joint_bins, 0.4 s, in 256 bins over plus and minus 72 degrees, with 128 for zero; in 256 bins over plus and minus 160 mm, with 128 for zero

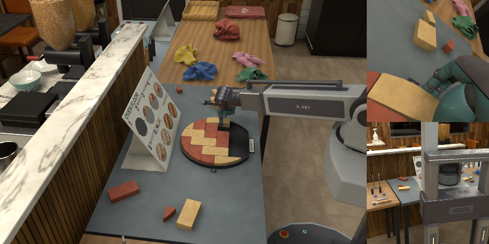R joints 17 73 74 -38 -63 83, 581 -262 832, 0 1 -100, 10 -100 -1, 39, tips 15 19 122, 24 73 123, 6 73 123, -8 29 64, -17 31 56. Torso joints 700. Base. Camera 277 969 1745, 31 -75 -59, -93 -37 -2

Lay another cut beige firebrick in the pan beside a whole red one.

128 128 128 128 128 128 112 125 99 139 130 144 131 128 143 133 128 128 130 128 128 128 128 128 128 128
